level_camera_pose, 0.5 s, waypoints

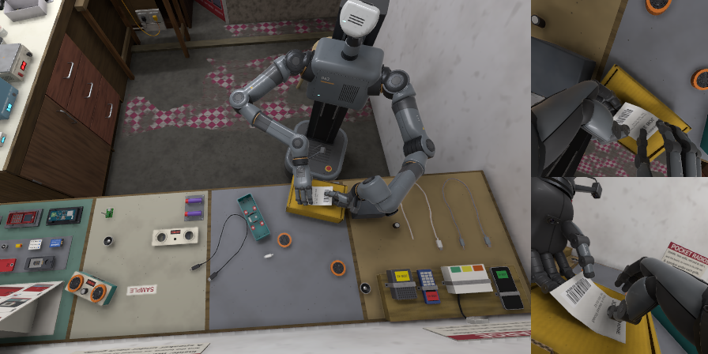R 149 991 300, 25 83 -50, -20 -46 -87, 39, tips 17 20 123, 26 75 124, 6 75 124, -15 75 121. L 229 977 296, -76 54 37, -49 -84 22, 22, tips 17 -27 123, 25 -66 124, 6 -66 124, -14 -66 121. Base. Camera 1097, -3 93 37, 100 3 0
R537748325525583450480454413039t500500500i500500500m500500500r500500500 L557744324424554537451416522022t500500500i500500500m500500500r500500500 B500500500

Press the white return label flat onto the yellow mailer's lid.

R537750325525584451480455413055t496484500m500499500 L558744324424554537451416522022
